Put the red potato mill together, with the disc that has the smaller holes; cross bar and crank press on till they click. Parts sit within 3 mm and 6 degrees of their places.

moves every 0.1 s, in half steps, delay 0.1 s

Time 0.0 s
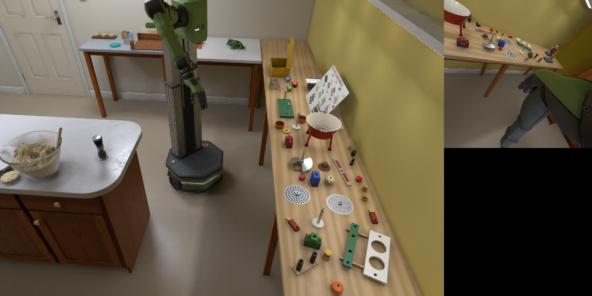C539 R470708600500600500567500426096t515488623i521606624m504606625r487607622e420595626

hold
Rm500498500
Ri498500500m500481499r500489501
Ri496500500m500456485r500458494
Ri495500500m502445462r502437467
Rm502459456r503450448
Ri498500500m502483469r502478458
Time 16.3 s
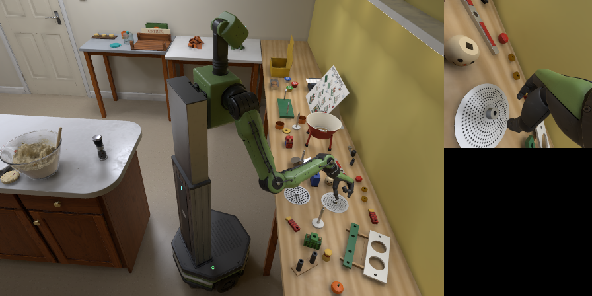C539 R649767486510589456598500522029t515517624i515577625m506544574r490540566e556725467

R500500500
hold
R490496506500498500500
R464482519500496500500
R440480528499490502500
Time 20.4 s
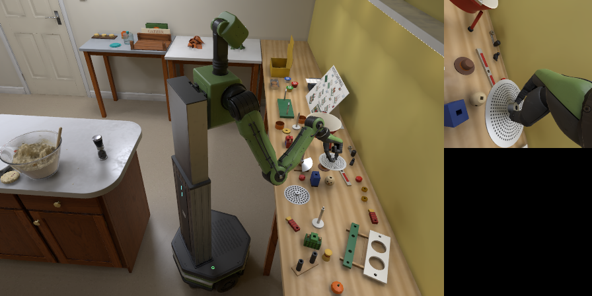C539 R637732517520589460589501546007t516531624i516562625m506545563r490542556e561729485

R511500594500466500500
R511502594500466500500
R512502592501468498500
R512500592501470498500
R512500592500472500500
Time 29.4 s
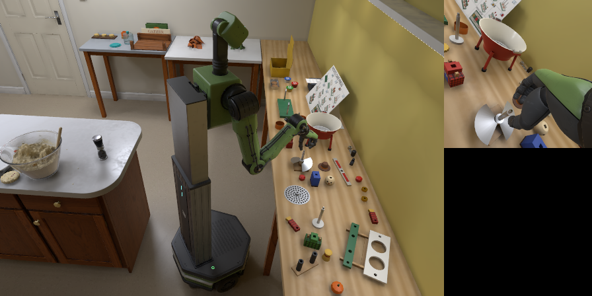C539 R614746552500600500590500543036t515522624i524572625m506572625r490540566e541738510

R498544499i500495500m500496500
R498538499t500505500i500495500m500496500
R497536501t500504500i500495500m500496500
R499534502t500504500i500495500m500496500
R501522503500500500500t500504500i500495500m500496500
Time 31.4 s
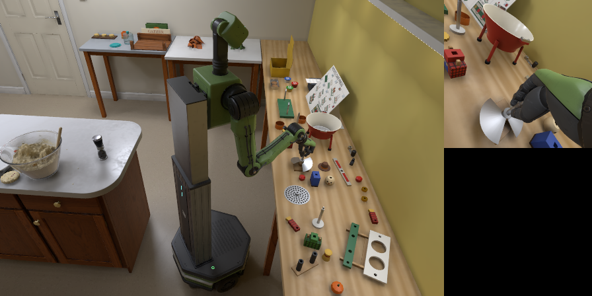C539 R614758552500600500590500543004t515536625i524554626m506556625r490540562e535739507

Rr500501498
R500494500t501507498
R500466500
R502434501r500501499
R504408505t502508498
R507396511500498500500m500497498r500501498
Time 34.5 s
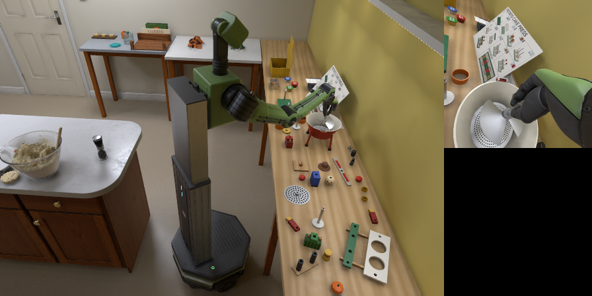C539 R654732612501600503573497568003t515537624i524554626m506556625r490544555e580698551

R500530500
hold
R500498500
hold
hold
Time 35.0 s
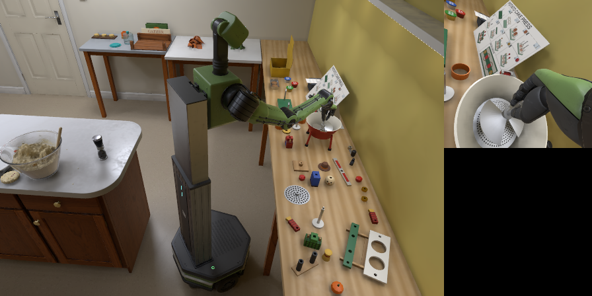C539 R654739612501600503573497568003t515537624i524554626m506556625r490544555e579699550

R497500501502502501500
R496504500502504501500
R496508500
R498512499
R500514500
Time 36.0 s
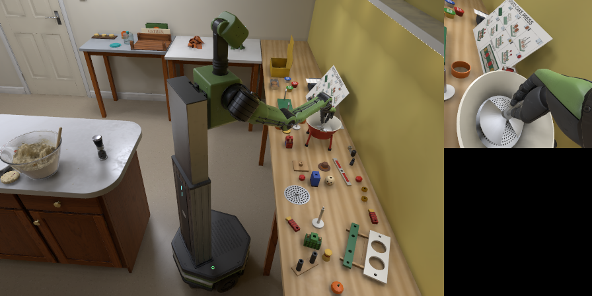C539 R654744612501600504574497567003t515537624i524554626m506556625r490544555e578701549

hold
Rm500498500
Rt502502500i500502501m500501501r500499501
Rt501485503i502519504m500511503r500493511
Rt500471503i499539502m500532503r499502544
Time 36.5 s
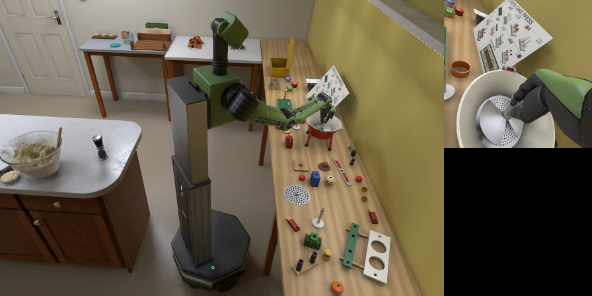C539 R654744613501600504574497567006t516536625i524556626m506557626r490543556e579701549

Rt499458499i497541498m498544500r498535564
Rt500466496m498533498r498566551
Rt500478496i497515497
Ri499511497m499508498r499529501
Rr500513498
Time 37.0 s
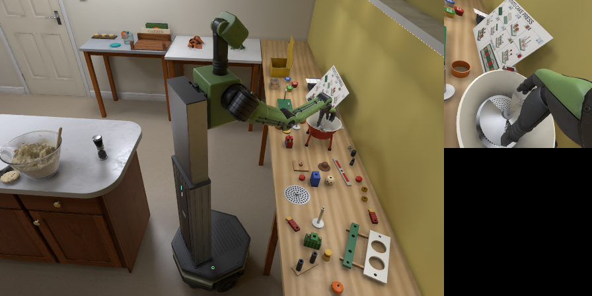C539 R654744612501600504574497567096t515490624i521601626m504602626r488598623e579701549

hold
Rr500505499
R500496500t500508501i500496501m500496500r500496500
R500470500t500516501i500488501m500488500r500489500
R499440497500500500500t500515501i500487501m500488500r500488500
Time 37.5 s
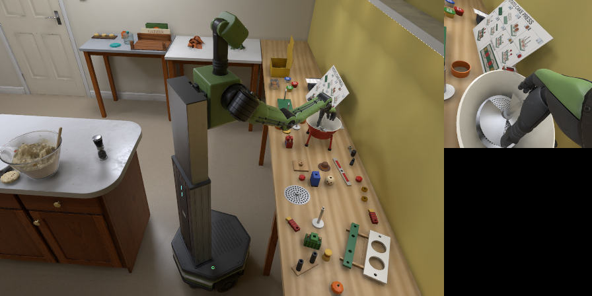C539 R654743612501600504574497567095t515493624i521603625m504603625r488603622e579701549

R501418489503502499500t500513500i500489500m500488500r500489500
R504420472504506498500t500513500i500489500m500488500r500489500
R512456438506514494500t500507500i500489500m500488500r500489500
R516500406507520488500t500506500i500489500m500489500r500489500
R521528390508524486500t500504500i500496500m500495500r500495500
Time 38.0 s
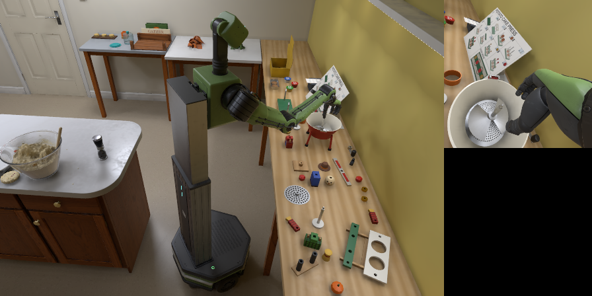C539 R656728604505600507579492561056t515512624i521582626m504583625r488584622e579703547

R522532388509526484500i500496500m500496500r500495500
R521532390509526484500t499500500m500499500
R521532390507526483500t500504499i500495499m500497499
R520534392506524485500t500501500i500498500m500499500
R522538393505522487500i500501500
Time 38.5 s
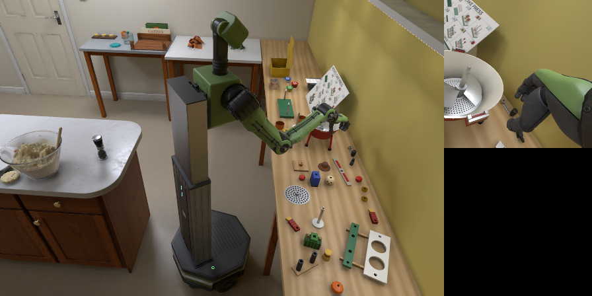C539 R661736575522597512588476541045t515517624i521575625m504577625r488578622e571721528

R520544399502522492500
R520552408498520499500
R518564423495518509500
R519572435493518517500
R518578448493518524500
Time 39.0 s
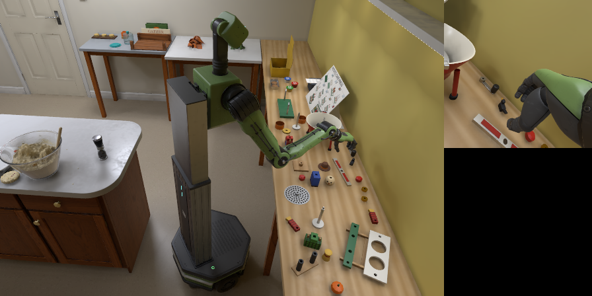C539 R666749552524597507594475524046t515516624i521577625m504577625r488578622e568727510

R515578460493516528500
R511572472492514530500
R509560480494514527500
R506534490497508517500
R502512497
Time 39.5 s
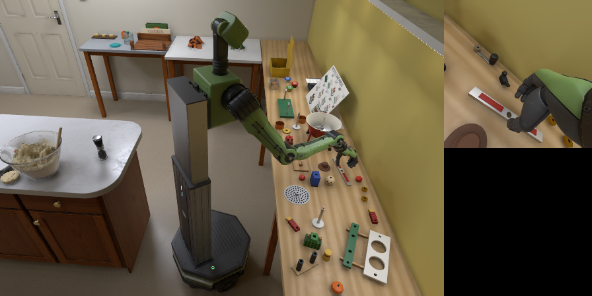C539 R668768543500600500599500512046t515516624i521577625m504577625r488578622e575722510

hold
hold
R500514500t500504500i500496500m500496500r500496500
R502528501501498498500t500505500i500495500m500495500r500495500
R502532501t500505500i500495500m500495500r500495500
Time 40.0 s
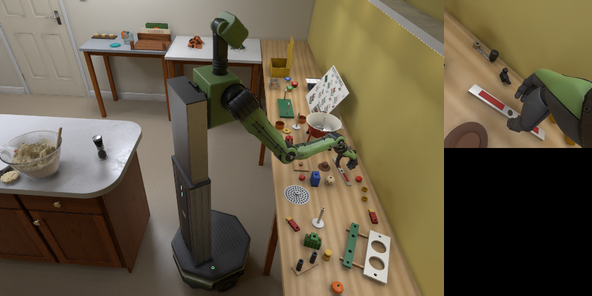C539 R668770543499600500599501512042t515518624i521575625m504575625r488576622e577721511

R500530500500498500500t500504500i500495500m500495500r500494500
R500526500500498500500t500504500i500495500m500495500r500494500
R500524500t500504500i500495500m500495500r500494500
R500514500t500504500i500495500m500495500r500494500
Rt500504500i500495500m500495500r500494500
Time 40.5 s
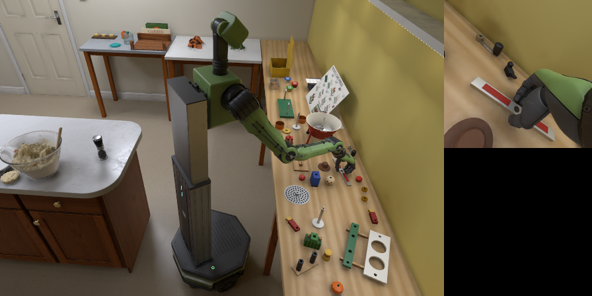C539 R669778543500600500599500513028t515525624i521567625m504567625r488567622e577721512

R500500500t500505500i500495500m500495500r500494500
Rt500505500i500494500m500495500r500494500
Rt500502500i500496500m500495500r500494500
Rt500503499i500498499m500499499r500499499
Rt500511497i500495498m500499499r500498499
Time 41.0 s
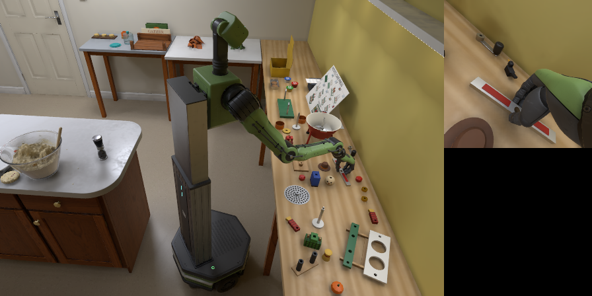C539 R669778543500600500599500513019t515527625i521562626m504561626r488559622e577721512

Rt501518495i499492497m500498498r500498499
Rt501519494i499491497m500496498r500498499
Ri499490496m500495498r500497499
R500494500i500489497
R500466500
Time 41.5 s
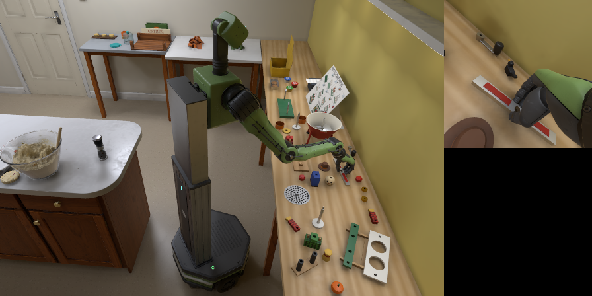C539 R669778543500600500599500513017t516530624i520562625m504561625r487559622e577721512

R500434500500502500500t500517495
R500406500500504500500
R500392500500506500500
R502386501500506500500
R501388503
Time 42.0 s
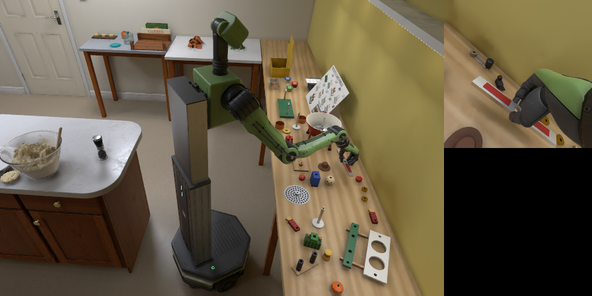C539 R669757543500600500600500510017t516529624i521562626m504561625r487559622e577720510

R501388503500504500500
R500390500500504500500
R500402500
R500422500499502502500
R500456500
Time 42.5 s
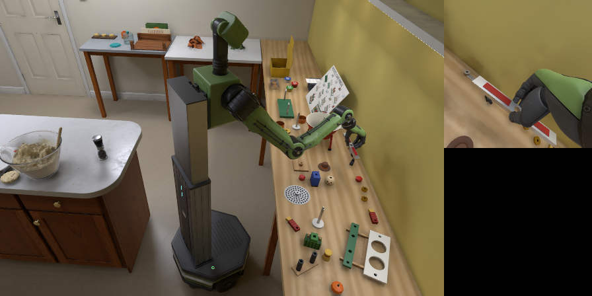C539 R669730543501600500600499507017t516529624i521562626m504561625r487559622e584714512

R500484500
hold
hold
R499476502
R499452502
R500430500
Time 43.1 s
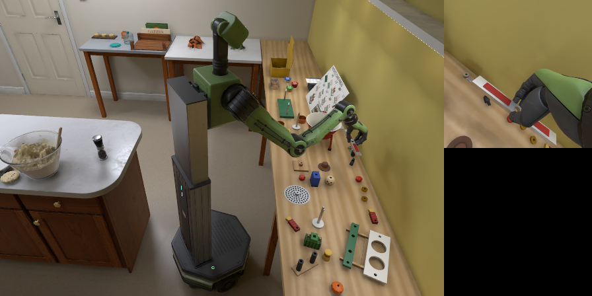C539 R669725543500600500600500506017t516529624i521562626m504561625r487559622e586711513

R500424500
R500428500t499517495i499489496
R500444500
R500468500
hold
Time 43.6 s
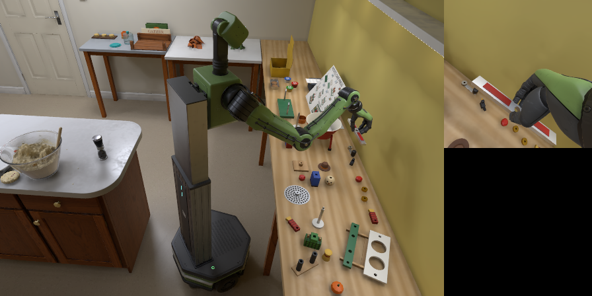C539 R669708543500600500600500506017t515529624i521561626m504561625r487559622e592704515

hold
hold
B500500504
B499500515
B497500532
R498500503 B496500549
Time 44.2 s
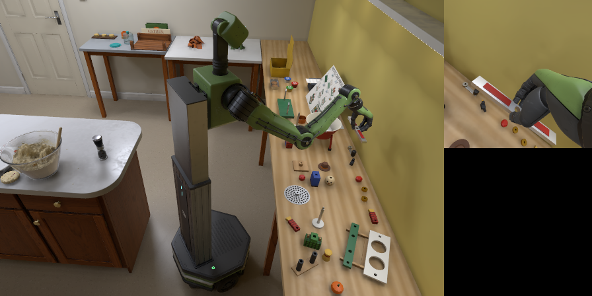C539 R669706546500600500600500508017t515529624i521561625m504561625r487559622e593703517

R497498505 B495500562
R497498505 B494500569
B494500571
B494500569
B495500562
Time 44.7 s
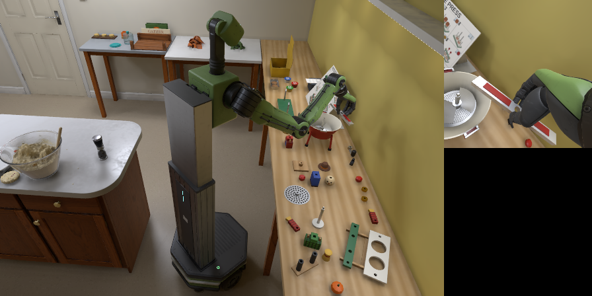C539 R659707584500600500596500529017t515529624i521561625m504561625r487559622e591703539

B496500551
B497500536
R502500499 B498500519
B499500510
R502498496 B498500514
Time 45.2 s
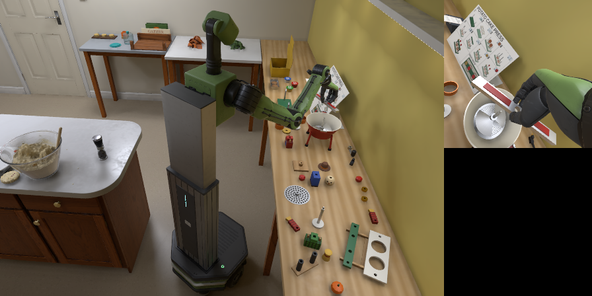C539 R647707610500600500590500545017t515529624i521561625m504561625r487559622e587703554

R500500500 B495500529
B492500545
R493498505 B490499559
B488499568
B487499573
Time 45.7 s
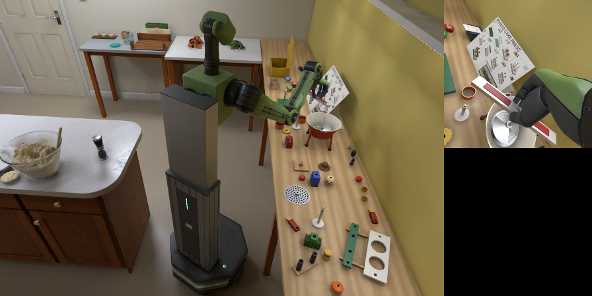C539 R635707626500600500584500555017t515529624i521561625m504561625r487559622e582703564

Rt498518494m500496499 B487499574
R500498500 B488499574
B488499570
B489499562
B491499550
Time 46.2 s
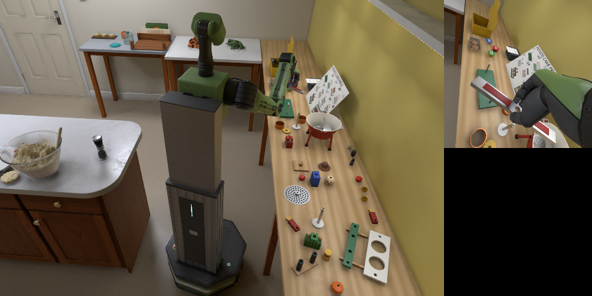C539 R600706657500600500566500575017t514529624i521561625m503561625r487559622e566703583

R501498496t500517495r501496498 B494500536
B496500521
hold
R502502500r500498499
R502500500
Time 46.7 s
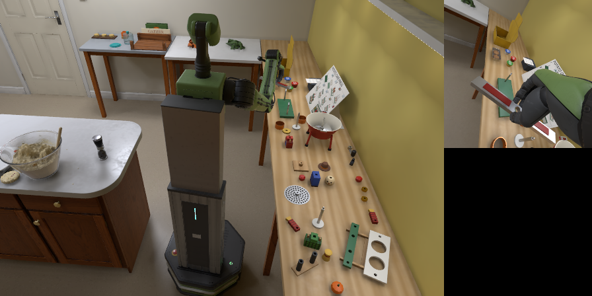C539 R583706667500600500557500582017t514529624i521561625m503561626r488559621e558703590

hold
hold
hold
R500502500
R500510500e500510500
R500522500e500524500
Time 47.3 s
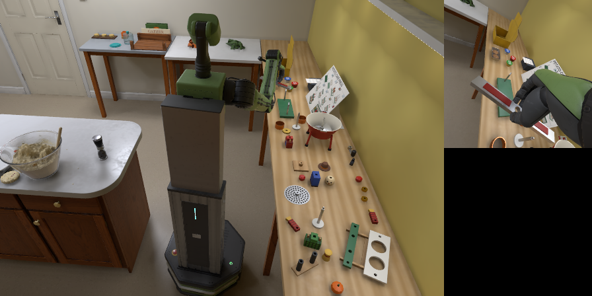C539 R584707667500600500557500582017t514529624i521561625m503561626r487559621e558703590

R500536500e500538500
R500546500e500546500
R500556500e499552496
R500554500t501517495m501495498e499550496
R498546498e500546498
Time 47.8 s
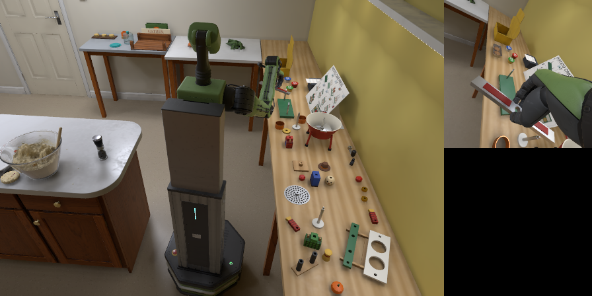C539 R584717667500600500557500582017t514529624i521561625m503561626r487559621e558713589

R498542498e500542500
R500538500e500540500
R500538500e500540502
R500542500e500542500
R500540500e500540500
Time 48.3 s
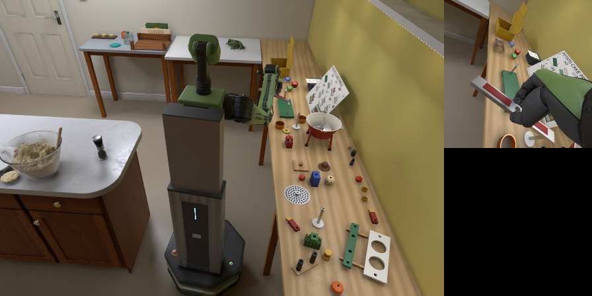C539 R584729667500600500557500582017t514529624i521561625m504561626r488559621e558724589

R500538500e500540500
R500540500e500542502
R500544500e500544500
R500538500e500540502
R500526500e501534506
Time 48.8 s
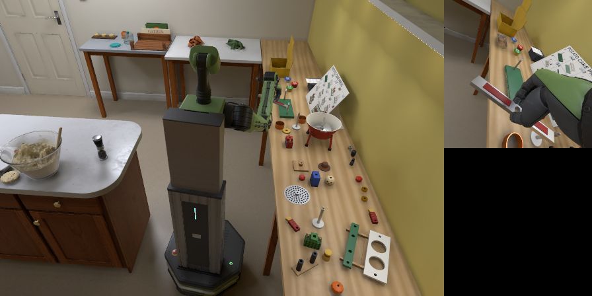C539 R584740667500600500557500582017t514529624i521561625m504561626r488559621e558735589

R498514498t502518495r500499500
hold
R500498500
hold
R500500500
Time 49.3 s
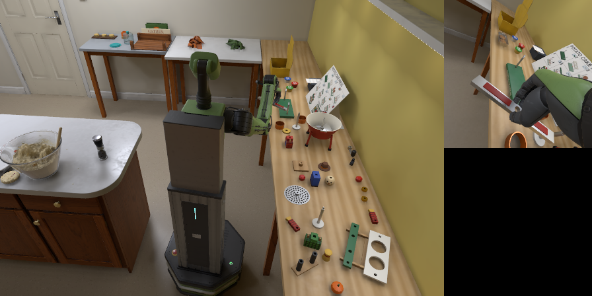C539 R584743667500600500557500582017t515529624i521562625m504561626r487559622e558740590

hold
B500500506
B500500516
B500500524
R496500503 B500500519
R498500500
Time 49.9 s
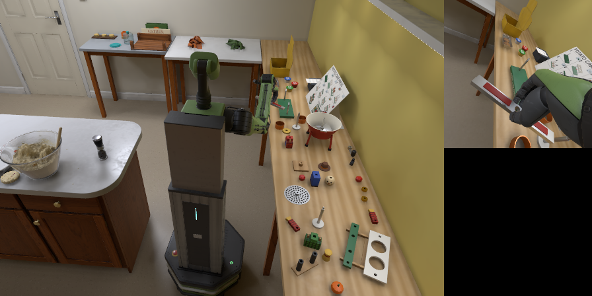C539 R578743670500600500554500584017t515529624i521562625m504561626r487559622e555740593

hold
hold
hold
hold
R500494500
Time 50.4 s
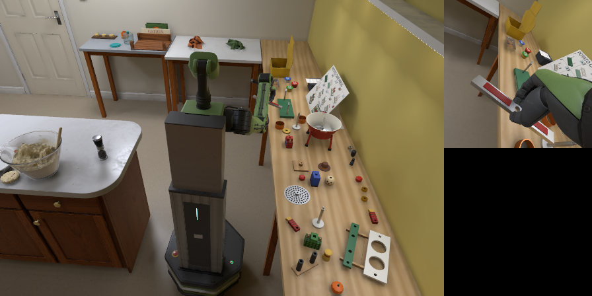C539 R576743672500600500553500585017t515529624i521562625m504561626r487559622e554740594

R506470495500498496500
R513442489499496494500
R533428474499504494500
R558434456499516494500
R580456441500528496500
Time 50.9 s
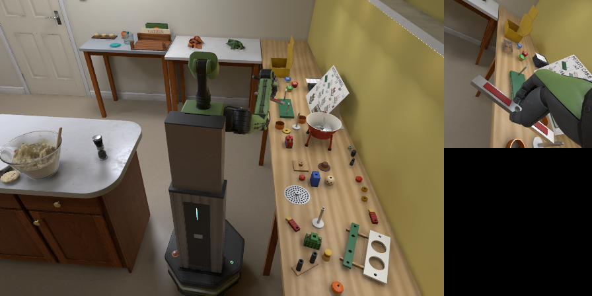C539 R579734669503600499553499585017t515529624i521562625m504561626r487559622e557735595

R592478436500536498500
R593492434500542500500
R593498434500546500500
R593500432500546500500t502517495m500494497
R595500431500546500500
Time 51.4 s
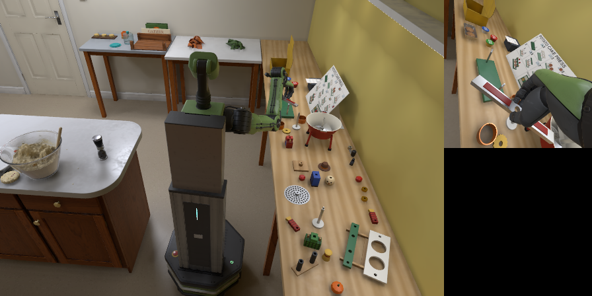C539 R601728653504600499577498563017t515529624i521562625m504561626r487559622e572732587

R595500431500548500500
R595500431500548502500
R593500432500546500500
R593500430500546500500
R593500430500544500500
